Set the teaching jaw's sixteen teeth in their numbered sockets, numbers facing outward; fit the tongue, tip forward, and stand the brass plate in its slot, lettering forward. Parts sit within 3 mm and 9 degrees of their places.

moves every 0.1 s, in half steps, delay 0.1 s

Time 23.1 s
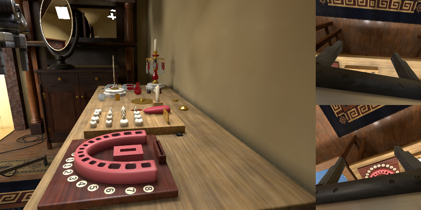C516 R387507356500600500496500600110e362462289 L373521427500600500496500600110e338477489

hold
B503500496
B511500485
B523499470
B534499456
R504502496 L506502497 B542498444
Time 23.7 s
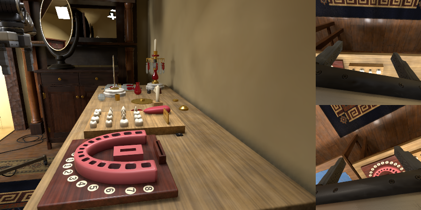C516 R392506350500600500503500600110e363462286 L382521421500600500502500600110e348477487

B549497436
B553497431
B554497429
B552496430
R498500498 B549496434
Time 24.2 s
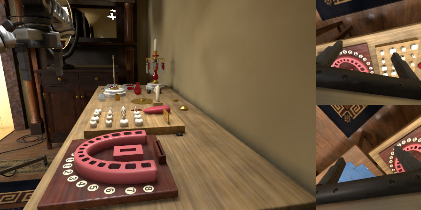C516 R411507322500600500528500596110e366462268 L420521393500600500528500596110e401477466

R498500498 B543497442
B535499453
B525499466
R498498504 B515500480
L496498502
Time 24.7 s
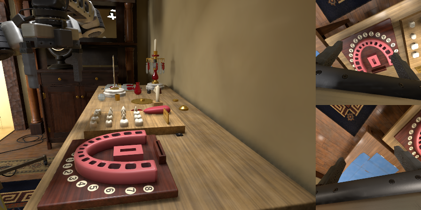C516 R419507298500600500545500589110e365462252 L441521367500600500545500589110e439477440

R500498504 L498498504
hold
hold
hold
hold
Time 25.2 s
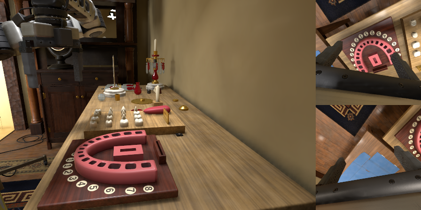C516 R419507298500600500545500589110e365462252 L441521367500600500545500589110e441477438

hold
L502508524500506500500
L505516551500514500500
L506522575500520500500
L507526589500524500460
L508530595500526500460
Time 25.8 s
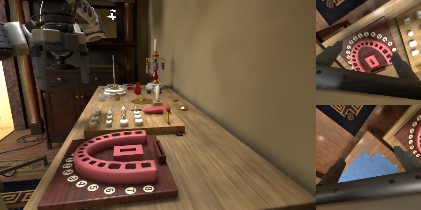C516 R420507298500600500545500589110e365462252 L442524377500600500553500585110e436482448

L508530595500528500460
L508530595502528500460
L509528593502526500464
L509528593502526500500
L508528595500526500500
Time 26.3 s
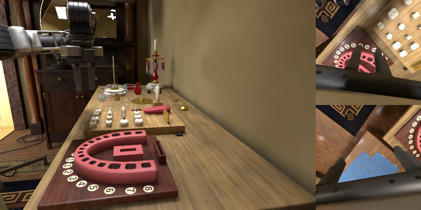C516 R420507298500600500545500589110e365462252 L445532403500600500573500569030e417493468

L508530595500526500500e420536532
L509530593500528500500e427530527
L509528593502528498500e434526517
L506528595502526498500
L509530593500528500500
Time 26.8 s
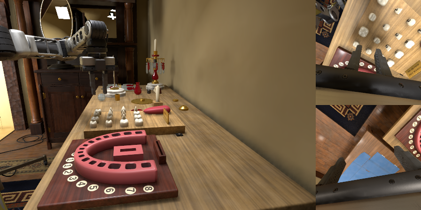C516 R420507298500600500545500589110e365462252 L447540429500600500587500549030e396502477

L509536591500528500500
L508546583502526500500e459512504
L507556571502526498500e470512501
L504554543500522498500
L501544514500514500500
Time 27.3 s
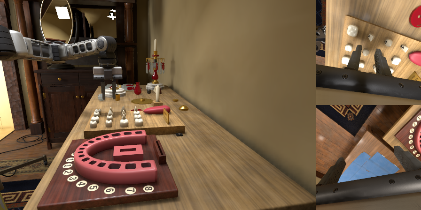C516 R419507298500600500545500589110e365462252 L450552453500600500597500525030e383506479

L500524500502508500500
hold
L500500500
hold
L500504500
L500526500
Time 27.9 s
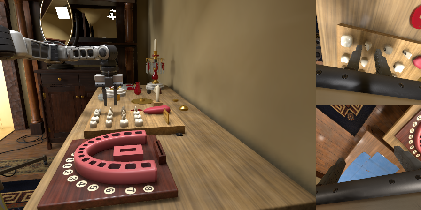C516 R419507298500600500545500589110e365462252 L450558455500600500598500518030e382505479

L500546500
L500542500
L500528500
L500512500e496508500
hold
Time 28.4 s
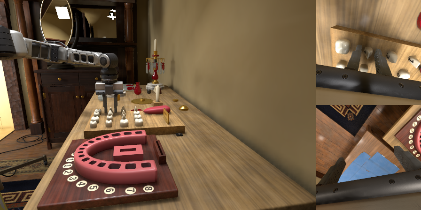C516 R420507298500600500545500589110e365462252 L450566455500600500598500518030e382505479

hold
L500500500500500500470
hold
hold
hold
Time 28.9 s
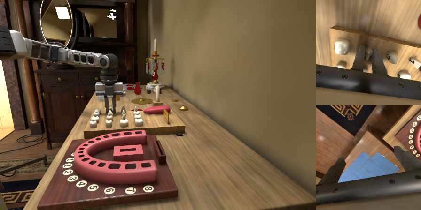C516 R420507298500600500545500589110e365462252 L450567455500600500598500518016e382506479

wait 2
L500480500
L500454500
L501430494
L502418482500502500500e512500499
L503422454500504500500
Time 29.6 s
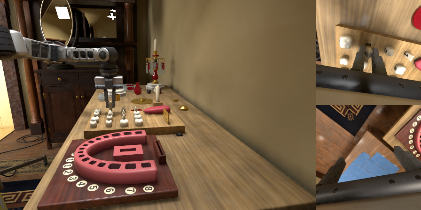C516 R419507298500600500545500589110e365462252 L450558454500600500598500519016e382505479

L504438424500504502500
L504464402500504502500
L505488392500504500500
L505500388498506500500
L505504388498506500500
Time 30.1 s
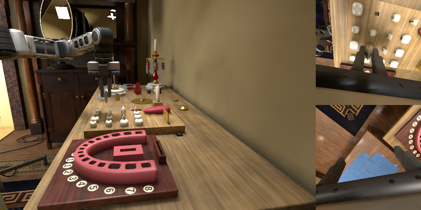C516 R420507298500600500545500589110e365462252 L451544433500600501599500515016e395501477

L505504388498504500500
L503502388498504500500
L503502388500504500500
L505502388500506500500
L505502388498506500500e586470426
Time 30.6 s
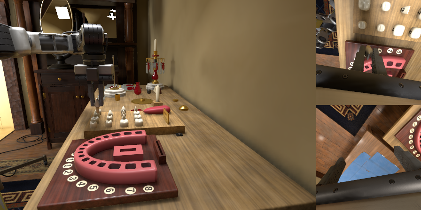C516 R419507298500600500545500589110e365462252 L451545402500600501599500510016e419494466

L505502390498504500500e579468420
L505502390498504500500e571474413
L505504392498504500500e564482406
L505502414500504500500e546484422
L502500442e527490449
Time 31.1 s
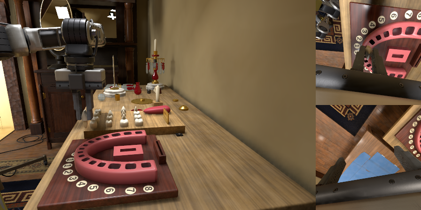C516 R420507298500600500545500589110e365462252 L452545372500600500600500506016e441487443

L501500472498502500500
L501500492
hold
hold
L500528502
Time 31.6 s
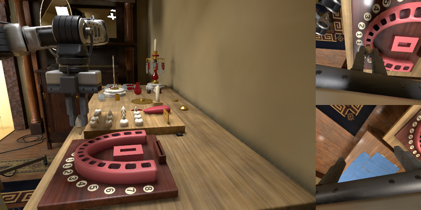C516 R420507298500600500545500589110e365462252 L453546364500600500600500504016e444486435

L500556502
L500560500
L500550500500500498500
L500538500
L500528500500500500514
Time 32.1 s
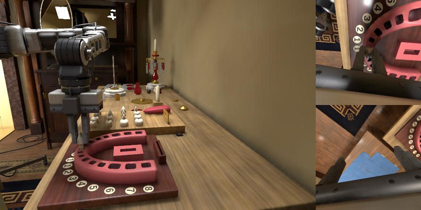C516 R420507298500600500545500589110e365462252 L453558364500600500600500504016e445491435

L500516500
hold
hold
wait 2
L502478500
L502456504
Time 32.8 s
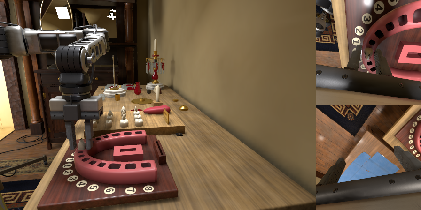C516 R420507298500600500545500589110e365462252 L453561364500600500600500504030e445492434

L504444521
L508448541500498500500
L515466568500496500500e466490559
L521488589500496500500e454502572
L522500597500496500500e446514577
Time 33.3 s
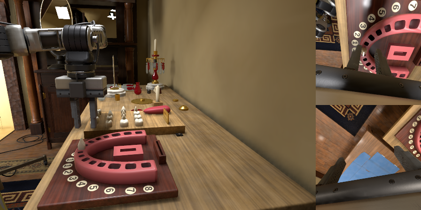C516 R420506298500600500545500589110e365462252 L455549373500600500600500506030e440489443

L524506599500496500500e443518571
L524506599502496500500e441518564
L524506599502496500500e442516554
L524508599500496500500
L522508597500494500500
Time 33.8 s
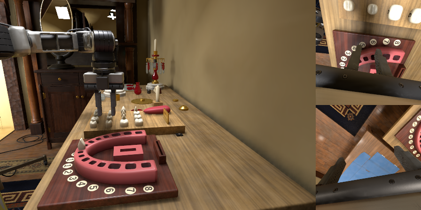C516 R419507298500600500545500589110e365462252 L462550400500600500600500509030e425493462

L522506597
L524506599502496500500
L524508599502496500500
L522506599500496500500
L522506597500496500500
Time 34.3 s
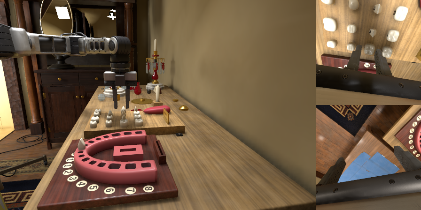C516 R419507298500600500545500589110e365462252 L468552427500600500599500514030e411497471

L524508597502494498500
L524514597e483508504
L521518593500496500500e490510503
L517518572500496500500
L511518547
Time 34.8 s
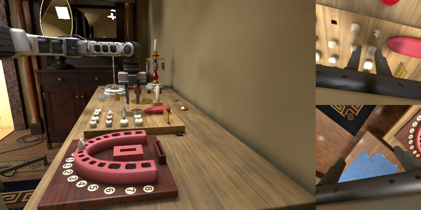C516 R419507298500600500545500589110e365462252 L475555453500600499598500518030e406499474

L506512523
hold
hold
hold
L500526500
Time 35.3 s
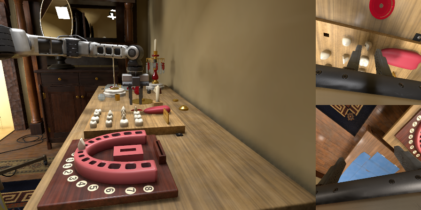C516 R420506298500600500545500589110e365462252 L476558460500600500598500519030e406498474

L500548500
L500544500
L500528500
L500514500
hold
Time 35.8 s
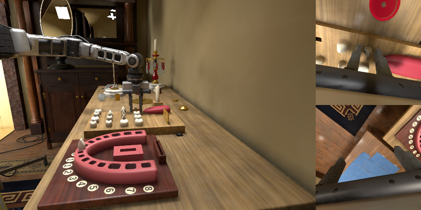C516 R420507298500600500545500589110e365462252 L476566460500600500598500519030e407498473

hold
L500498498500500500470
hold
L500500500
hold
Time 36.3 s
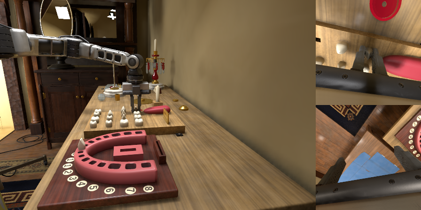C516 R420507298500600500545500589110e365462252 L476567460500600500598500519016e407498473

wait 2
L500478500
L500454498
L499430494500498500500
L495418485
L490422457500496500500
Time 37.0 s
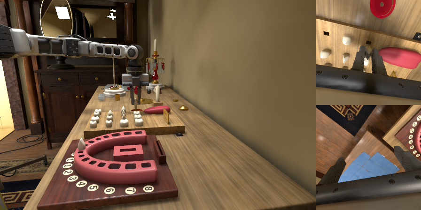C516 R420507298500600500545500589110e365462252 L476555459500600500598500520016e406498474

L483438426
L480464403500496502500
L479488393500494502500
L477500391
L477502391500496500500
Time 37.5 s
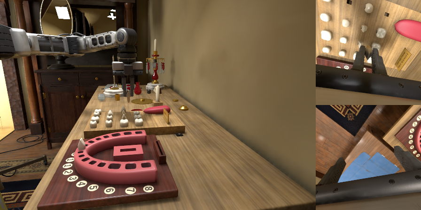C516 R420507298500600500545500589110e365462252 L471544436500600501597500523016e409497473

L477502391498496500500
L477504391498496500500
L477504391498496502500e552484463
L475502391500496502500e557478456
L477502391500494500500e562478448
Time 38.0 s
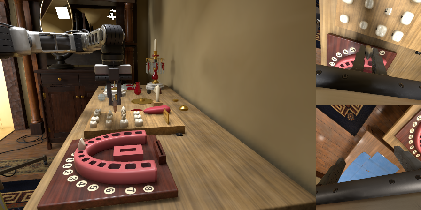C516 R420506298500600500545500589110e365462252 L464545406500600500596500527016e421494465

L477502391e562480440
L477502391498496500500e561482434
L477502391498494500500e560484424
L477502391e557484415
L478502395498496500500e549484413
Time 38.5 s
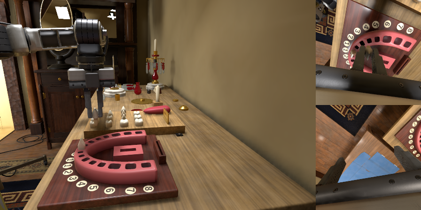C516 R420506298500600500545500589110e365462252 L457545376500600500595500531016e438489448

L482502418e533486429
L488502444500498500500e521492452
L493500471
hold
L500500500498500500500
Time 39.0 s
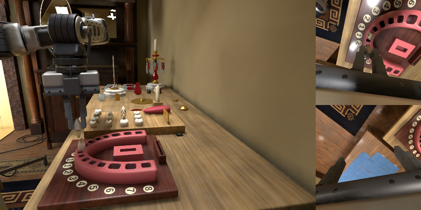C516 R420506298500600500545500589110e365462252 L453546359500600501594500533016e446486431

hold
L502504500
L502528500
L500552502
L500558500
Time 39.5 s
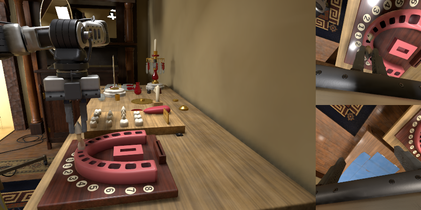C516 R419507298500600500545500589110e365462252 L454550359500600500594500533016e446487431

L500552500
L500540500
L500528500500500500514
L500514500
hold
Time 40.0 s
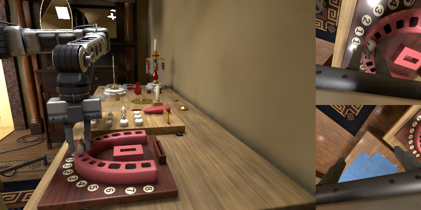C516 R420507298500600500545500589110e365462252 L454561359500600500594500533030e447492430

hold
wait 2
L500478500
L500456504
L502446520
L506448541500502500500
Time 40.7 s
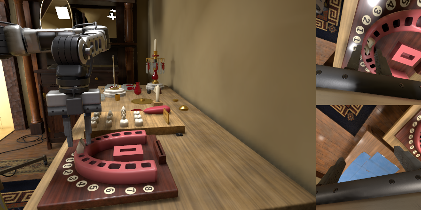C516 R420507298500600500545500589110e365462252 L454555360500600500594500533030e447491431

L509466567500504500500e470488559
L511488588500504500500e458498574
L512502598500504500500
L512506600500506500500
L512508600502506500500
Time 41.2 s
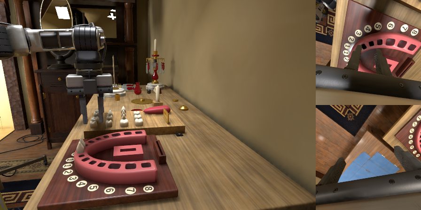C516 R420507298500600500545500589110e365462252 L457549381500600499596500530030e437490448

L514508598502504500500
L514508598502504500500
L512508600500504500500
L512508598500504500500
L512508598502506500500
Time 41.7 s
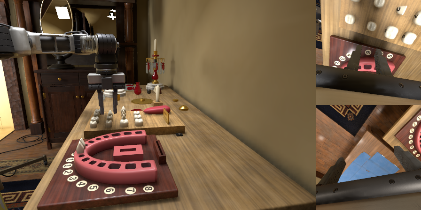C516 R420507298500600500545500589110e365462252 L460552409500600499597500525030e420495466

L514508598502506500500
L514508598500504500500
L512514598500504500500e452514517
L511518594502504500500e462514514
L509520571502504500500e473510509
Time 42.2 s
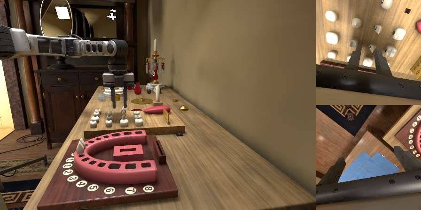C516 R419506298500600500545500589110e365462252 L464555436500600499598500521030e404498474

L507518547
L504510522
L501504508
hold
L500500498
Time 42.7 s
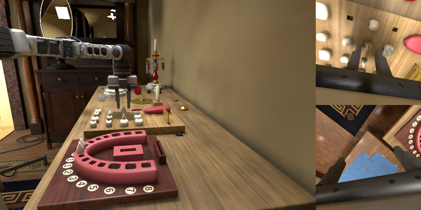C516 R419506298500600500545500589110e365462252 L466558445500600500598500520030e401500476

hold
hold
L500524500500502500500
L500548500
L500544500
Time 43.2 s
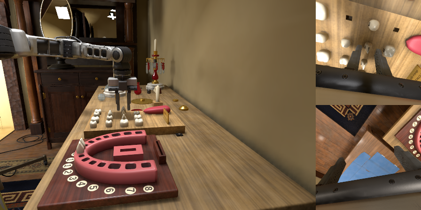C516 R419507298500600500545500589110e365462252 L465561444500600500598500519030e401500476

L500528500
L500514500
L500504500
hold
L500498500500500500470
hold
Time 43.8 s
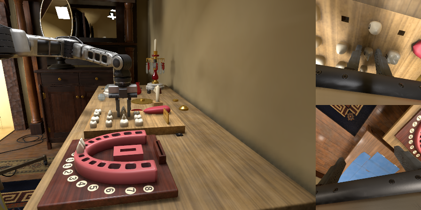C516 R420507298500600500545500589110e365462252 L465567444500600500598500519030e402499475

L500500500
hold
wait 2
L500478500
L500454500
L499432494500504500500
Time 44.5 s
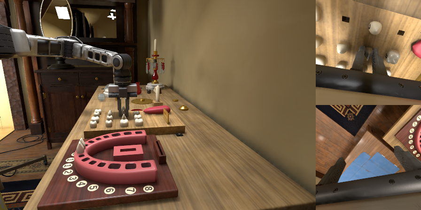C516 R420507298500600500545500589110e365462252 L465565444500600500598500519017e401499475

L498420484500508500500
L494422457500512500500
L489438429500516500500
L485464406500516502500
L485486394500516502500
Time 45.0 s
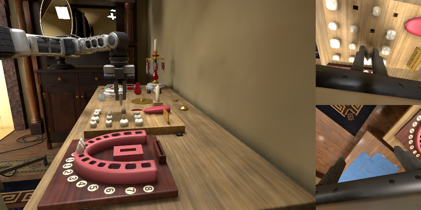C516 R419507298500600500545500589110e365462252 L464546435501600500600499510017e404498475

L485500392500516500500
L485504392498516500500
L483504392498516500500
Re502500500 L483504392498516500500e567478451
L483504392498516500500e568472443
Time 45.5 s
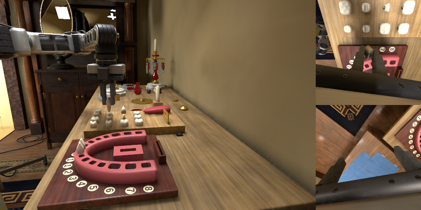C516 R419507298500600500545500589110e365462252 L459544406500600500600500495017e420495466

L485502392500516500500
L483502392500516502500
L484502396498516500500
L488502418498514500500
L492502443498510500500
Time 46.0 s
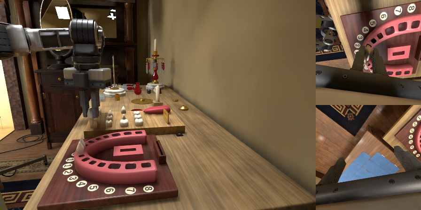C516 R420507298500600500545500589110e365462252 L455545376500600500598500479017e438489447

L497500472
L499500492
hold
hold
L500528502
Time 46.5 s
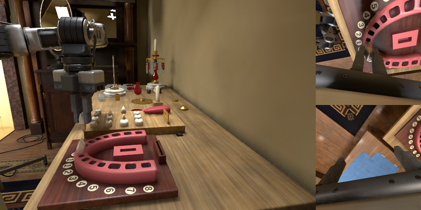C516 R420507298500600500545500589110e365462252 L453546369500600499597500475017e442488440

L500556502
L500560500
L500550500
L500540500e502504496
L500528500500500500513e503502494
